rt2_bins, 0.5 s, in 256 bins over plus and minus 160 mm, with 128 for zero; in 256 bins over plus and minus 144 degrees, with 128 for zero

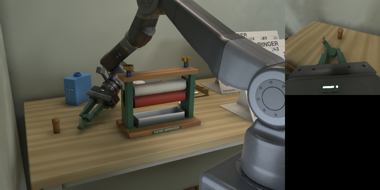R 660 134 854, -20 84 -51, 97 25 3, 29. Base. Camera -160 549 1230, 74 -60 -32, -63 -78 0

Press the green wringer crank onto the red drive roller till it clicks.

0 130 38 155 127 109 144 254 128 128 128
